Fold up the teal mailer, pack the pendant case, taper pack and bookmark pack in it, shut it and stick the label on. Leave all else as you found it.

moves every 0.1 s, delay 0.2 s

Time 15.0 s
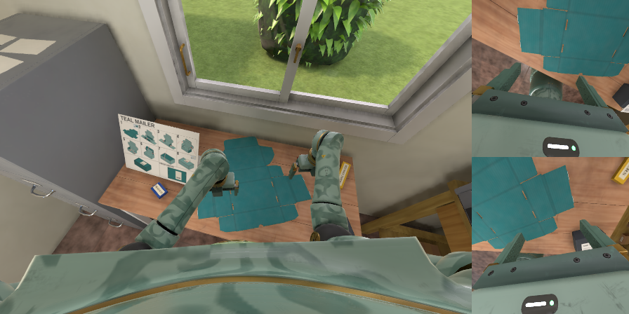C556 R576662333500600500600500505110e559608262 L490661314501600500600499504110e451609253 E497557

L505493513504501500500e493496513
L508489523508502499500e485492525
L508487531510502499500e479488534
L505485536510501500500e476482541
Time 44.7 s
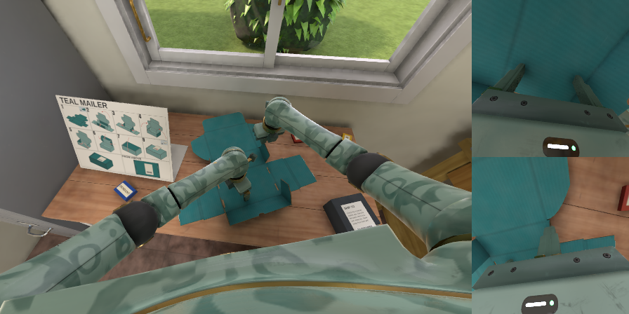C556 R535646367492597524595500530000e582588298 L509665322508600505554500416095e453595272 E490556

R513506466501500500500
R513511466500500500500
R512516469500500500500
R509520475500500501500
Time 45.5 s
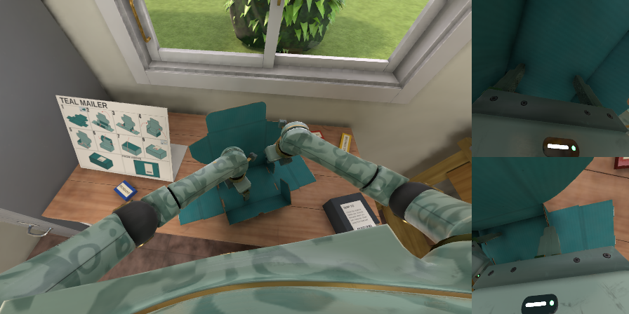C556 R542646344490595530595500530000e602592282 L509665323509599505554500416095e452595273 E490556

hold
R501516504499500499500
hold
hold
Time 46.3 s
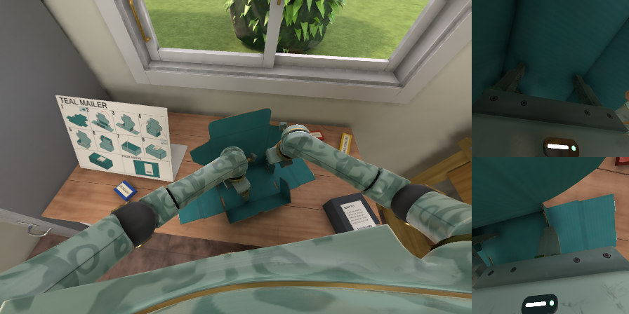C556 R542648343491595530595500531000e602592280 L508662321508600503551499414096e451595271 E490556

hold
hold
hold
hold
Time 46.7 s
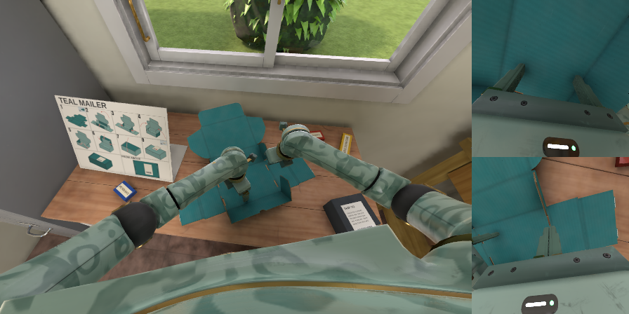C556 R542647343490595530595500531000e602592279 L508665321508600504552499415096e451595271 E490556

R497487512499500499500 L499500503499496499500
R494475525498499499500 L499500506499493498500
R489479535497499499500 L498502505
R486490540497499499500 L499505502
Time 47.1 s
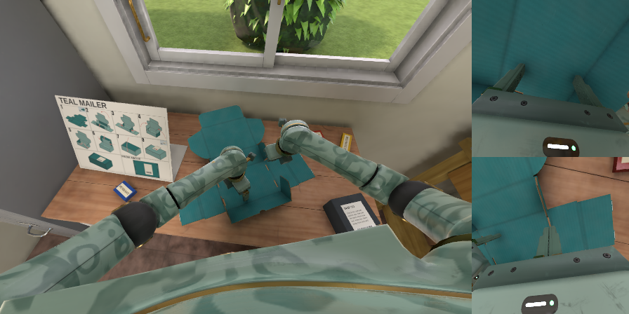C556 R541644347491595530595500531000e601591281 L508665322509600503555498417096e451595271 E490556

R484497542497498499500 L499507500500499500500
R484501543497498499500 L499509500
R484506543497499499500 L499511500
R485511539498499499500 L499511499
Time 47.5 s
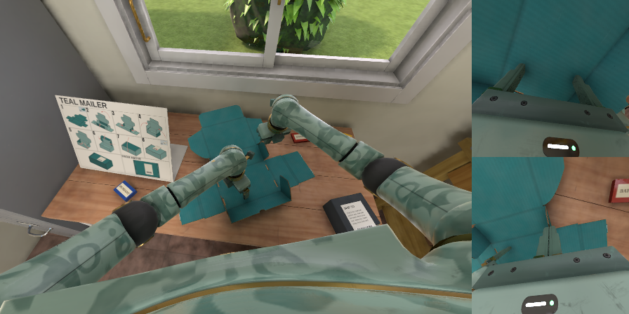C556 R536639364492597525594500533000e590588294 L508665323509599505558499419095e452595272 E490556

R491524525498499499500 L499511499
R498535509498499499500
R503527494500500500500
R506510485502500500500
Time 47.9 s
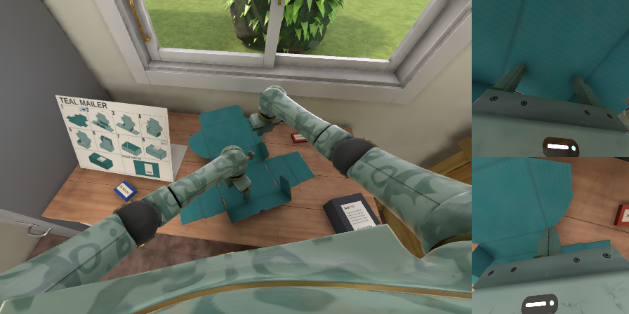C556 R531646377493598520594500534000e573583304 L508665324508600505558500419095e453594272 E490556

R509495480503500501500 L499511499498501498500
R510489478503500501500
R511489475502500501500
R511492474502500501500
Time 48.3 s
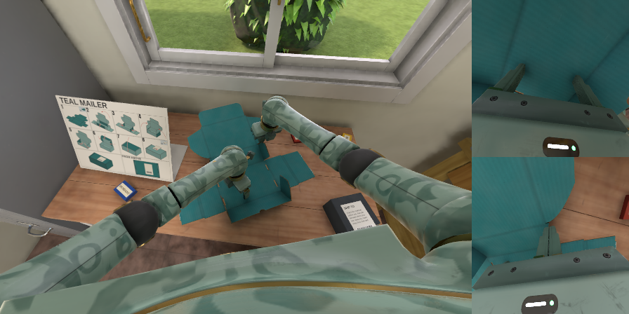C556 R533648370492597523594500534000e577587300 L508665324508600505558499419095e453594272 E490556

R512498472502500501500
R512503471502500501500
R511508473501500501500
R509512477501500500500
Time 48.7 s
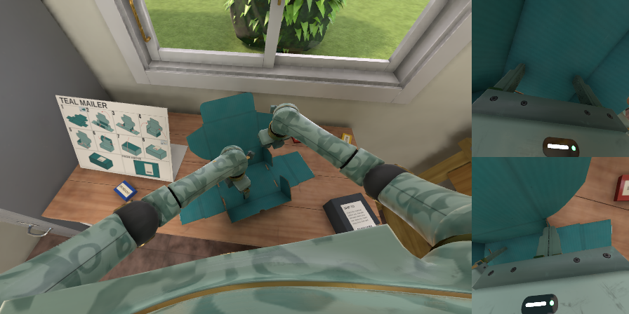C556 R538644358490596528594500534000e591590292 L508665324508600505558499419095e453594272 E490556

R506511486
R503510494
R502509498499500500500
R502509499
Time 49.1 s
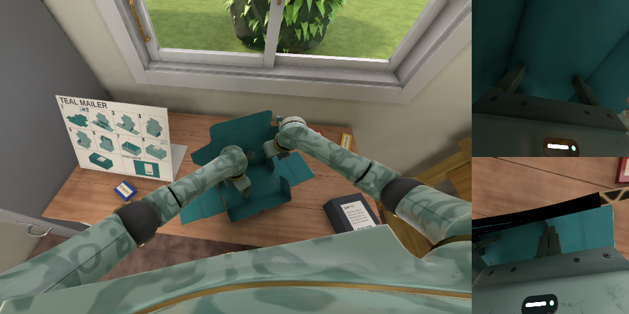C556 R541647350490595530594499534000e598592284 L508665324508600505558500419095e453594272 E490556

hold
hold
L496492497497504499500
L493473495497507501500
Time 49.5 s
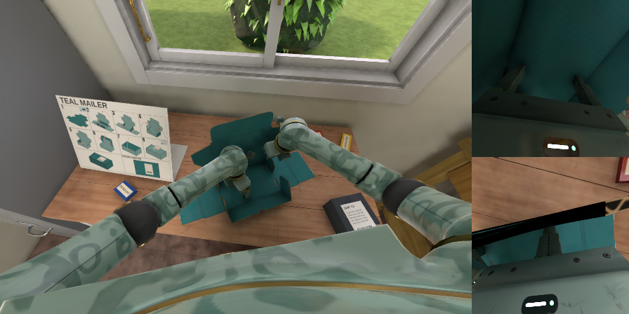C556 R541647350489595531594500534000e599592284 L508665324508599505558500419095e453594272 E490556

L493456495498508501500
L493454493499507502508e483495507
L491457487499507503500
L487463479498508503500
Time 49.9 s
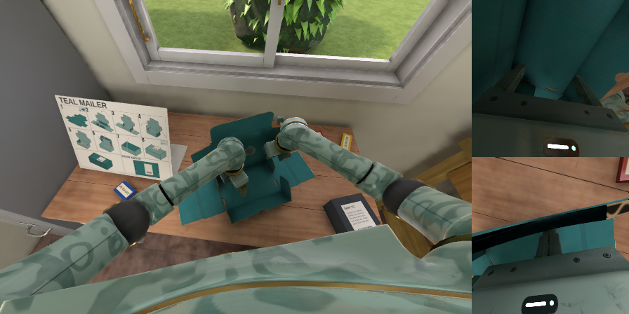C556 R541647349489595530594500534000e600592283 L506652321507600503551499414096e448595272 E490556

L484476469498508503500
L482490463498507503500
L481506468498507503500
L483517478499507503500
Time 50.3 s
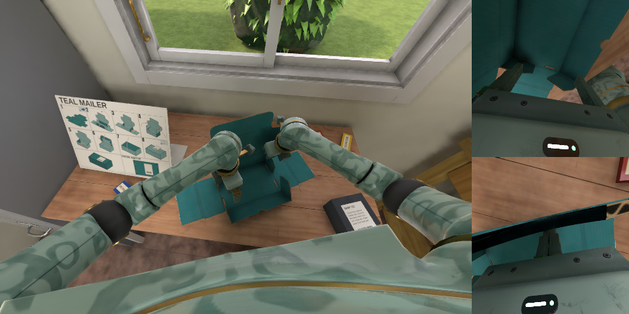C556 R541647349489595530594500534000e600592283 L500639311503600501542500409104e439594272 E490556

L490514488499505502500
L497505496
hold
hold
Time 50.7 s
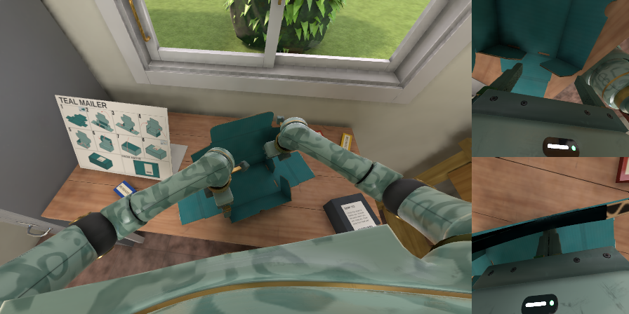C556 R541647349489595530594500534000e600592283 L494644302500600500534500406104e432597266 E490556

hold
hold
L500501501
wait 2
L500500501
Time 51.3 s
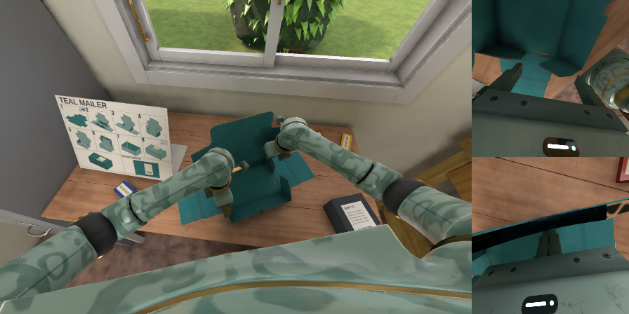C556 R541647349489595530594500534000e599592283 L494644302500600500534500406104e432597266 E490556

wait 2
L498501508500500500488
L496503515500500500474
L495503518
L493506518500499501488
L493509518
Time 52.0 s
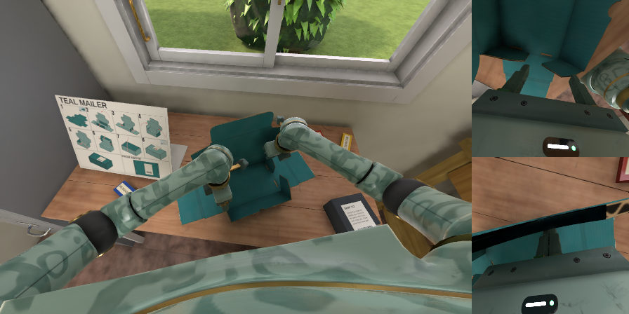C556 R541647349489595530594500534000e599592283 L493644306501600500534499406078e432597268 E490556

L494511517501500501494
L493514516
L493516515
L495515509
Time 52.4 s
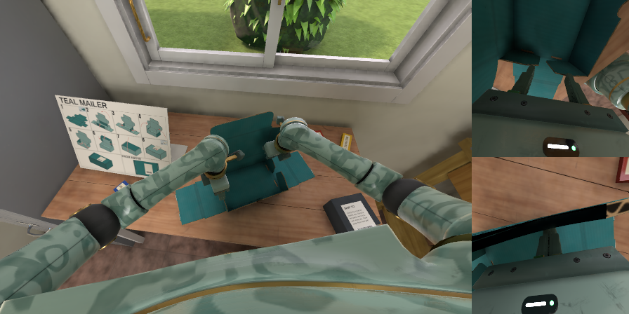C556 R541647349489595530594500534000e599592283 L491644313501600498534498406060e433595270 E490556

R503507499 L499512501
R509494500500500500500 L501511497
R519482501 L501511496
R530484503501500500500 L501511496
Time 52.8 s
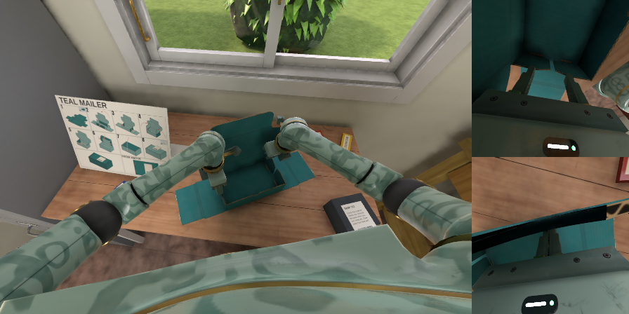C556 R541647349489595530594500534000e600592283 L489647318501600499535498406059e434594271 E490556

R540496504501500500500
R544505504501500501500
R545506505501500501500
R545507505502500501500
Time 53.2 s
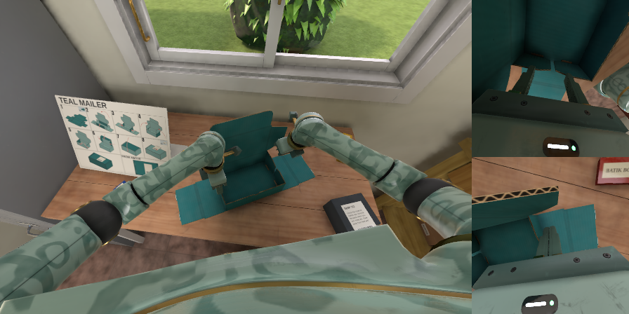C556 R553642350489594531594500535000e609587280 L489647318501600500534499406059e433594271 E490556

R545508504
R543510504
R542515505501500500500
R535524504502500501500
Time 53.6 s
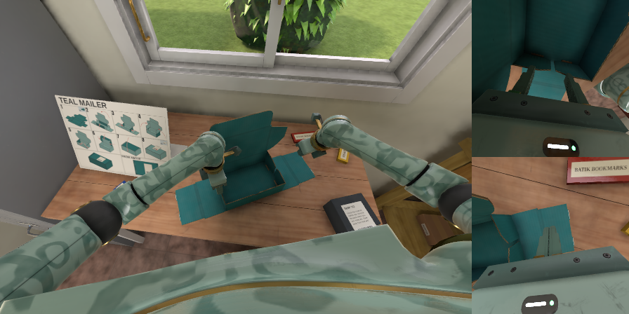C556 R572645351487594533594500535000e619581274 L489647318501600500534500406059e433594271 E490556

R526530503
R515522502501501500500
hold
hold
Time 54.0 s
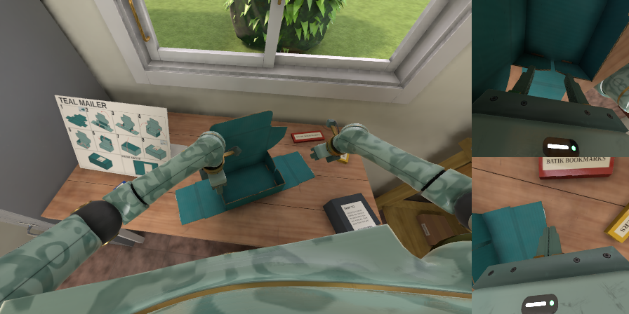C556 R587654353486593534594501535000e621580271 L489647318500600500534500406059e433594271 E490556

hold
R500514498
R501527497
R500524497
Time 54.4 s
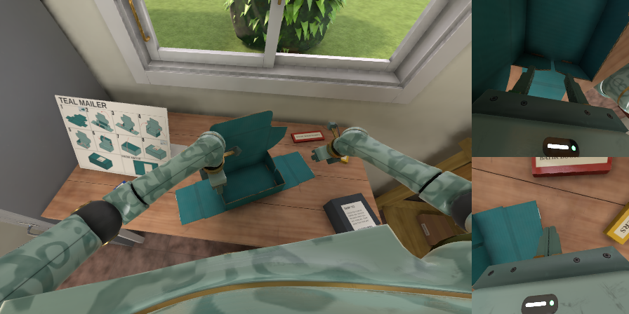C556 R588656353487593535594501534000e621581271 L489647318501600500534500406059e433594271 E490556

R498512498
R494504498
R491501497
R493501498
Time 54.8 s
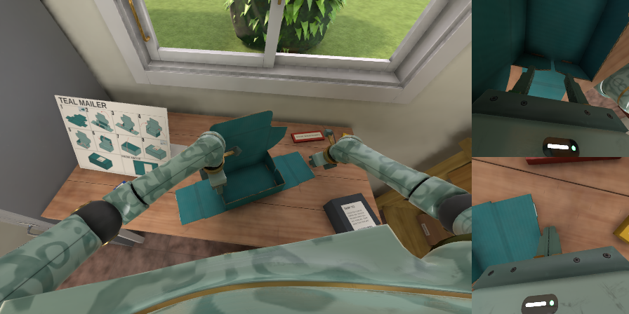C556 R588665352487593535594501534000e617585271 L489647318500600500534500406059e433594271 E490556

hold
hold
R497501499
R496501499
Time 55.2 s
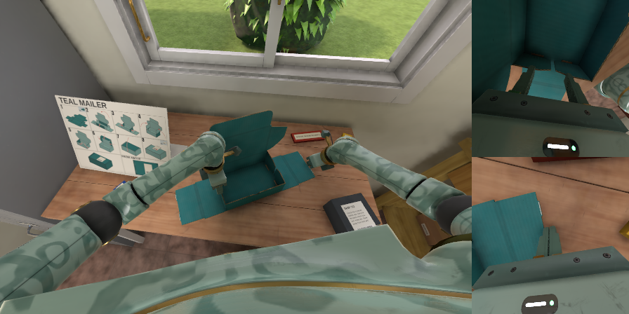C556 R586665352487593535594500534000e617585270 L489647318500600500534500406059e433594271 E490556

hold
hold
R496495499
R495488499
R493478498
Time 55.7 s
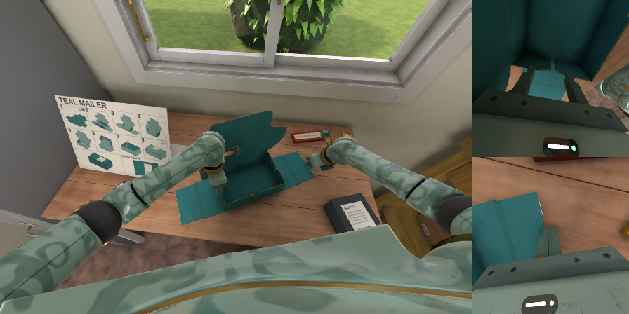C556 R585665351488593535594500534000e617585270 L489647318500600500534500406059e433594271 E490556

R490473497
R488474496
R487477496
R485480495
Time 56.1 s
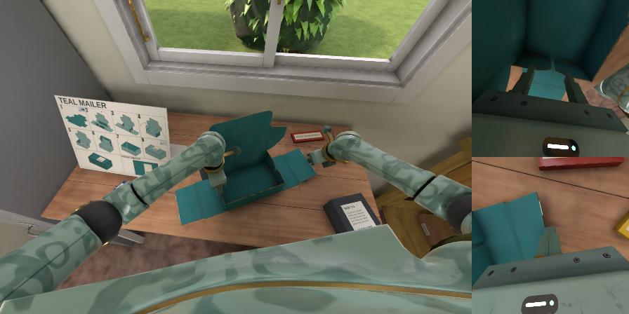C556 R584657351488593535594499534000e620582270 L489647318500600500534500406059e433594271 E490556

R482484494
R478493493
R475503492
R475510492
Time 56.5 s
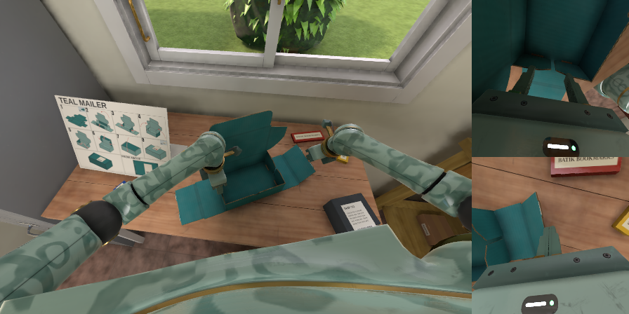C556 R579648349488593535594500534000e622580270 L489647318501600500534500406059e433594271 E490556

R478510493500500501518
R483498494
R487486495500500500524
R487480495
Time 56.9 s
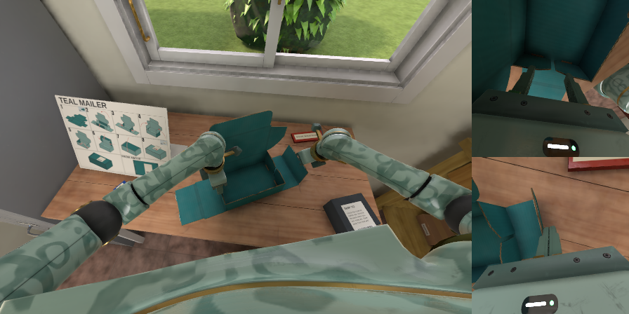C556 R569651346487593535594500534014e619584270 L489647318501600500535500406059e433594271 E490556

R484480495500500500520
R481483494
R478488493500500501518
R476494492
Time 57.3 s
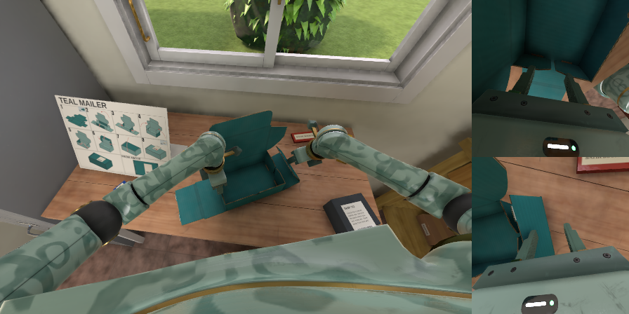C556 R563644343488593535594500534058e619583271 L489647318501600500535500406059e433594271 E490556

R475500492500500500509
R474505492
R474510491
R480512493
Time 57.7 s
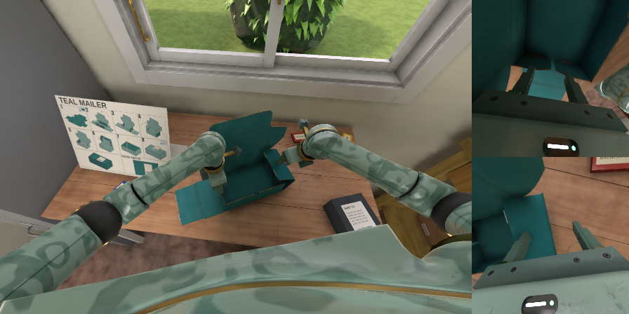C556 R554641340487593535594500534084e615586273 L489647318501600500535500406059e433594271 E490556

R488513496499500501494
R493513498
R496514498500500500487
R496515499
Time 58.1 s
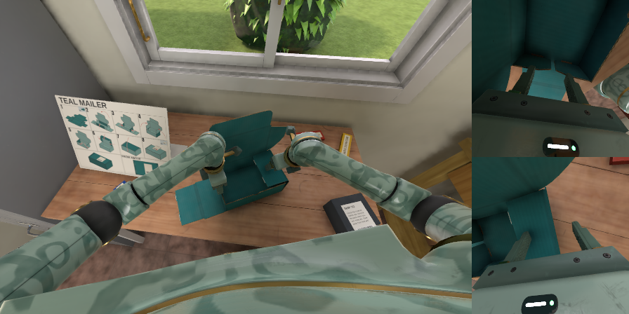C556 R545645337487593535594501534078e609592273 L489647318501600500535500406059e433594271 E490556

R496518499500500499485
R496521499
R499523501500500499490
R498521501
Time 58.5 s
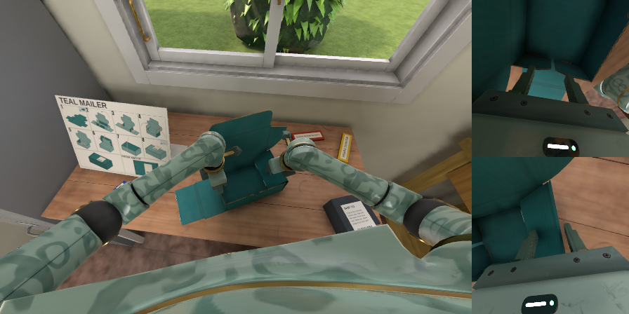C556 R543650337486592535594501534050e606594272 L489647319501600500535500406059e434594272 E490556

R498518500500500499497
R500512501
R502506502500500500486
R504502502
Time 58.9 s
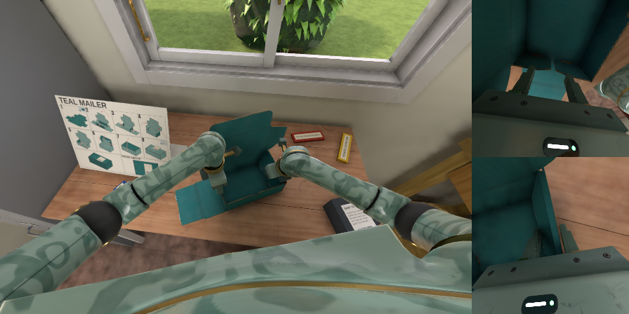C556 R541659337487593535594501534038e603597271 L489647318501600500535500406059e433594271 E490556

R504500502500500500490 L500511495
R505499502500500500490
R503498502500500500493
R503498502500500500493
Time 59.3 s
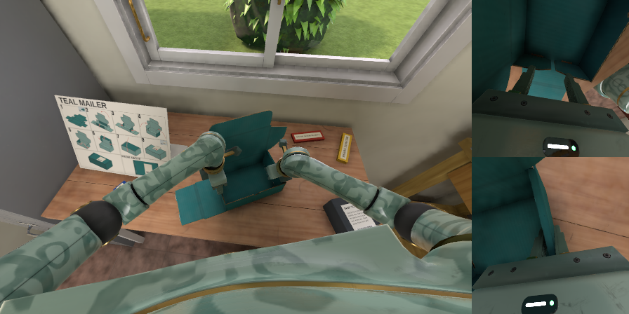C556 R543660337487593535594500534015e603596271 L489647318501600500535500406059e433594271 E490556

R501498501500500500495
R501499501500500500495
R500499501
R500500501499501501507
